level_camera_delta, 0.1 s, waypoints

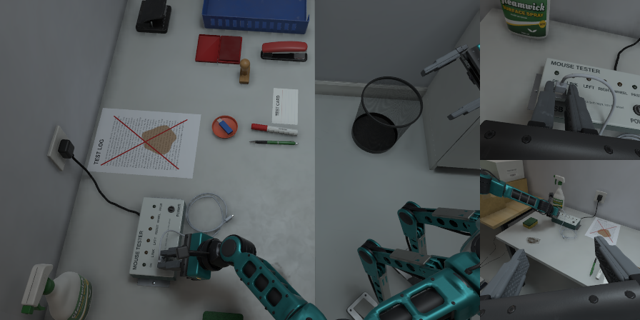R 413 721 514, -87 32 -38, -46 -25 85, 94. L -169 1018 244, -82 58 5, 7 0 100, 19. Camera 1096, 0 89 45, 100 -1 0

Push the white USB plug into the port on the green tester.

R500500500 L499499499500501500500
